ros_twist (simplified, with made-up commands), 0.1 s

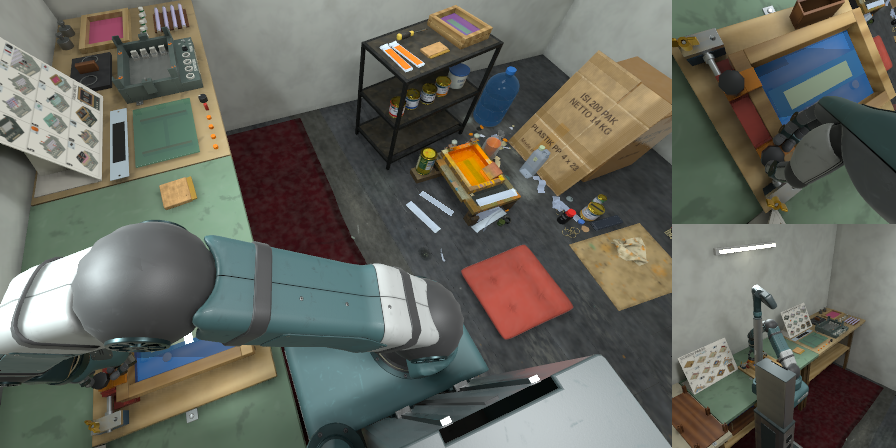R 213 567 78, -20 57 -80, 27 -75 -60, 23, tips 15 30 124, 23 68 125, 6 68 125. Base. Camera 2 149 766, 47 -18 -87, -35 -94 0

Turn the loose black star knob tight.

twist: {linear: {x: 0.012, y: 0.011, z: 0.006}, angular: {x: 0.00, y: 0.01, z: 1.93}}
gripper: {position: 0.034}
thumb: {thumb_x: 0.000, thumb_y: 0.000, thumb_z: 0.000}
index: {index_x: 0.000, index_y: 0.000, index_z: 0.000}
middle: {middle_x: -0.002, middle_y: -0.013, middle_z: 0.001}
cmd_vel: {linear: {x: 0.000, y: 0.000}, angular: {z: 0.00}}
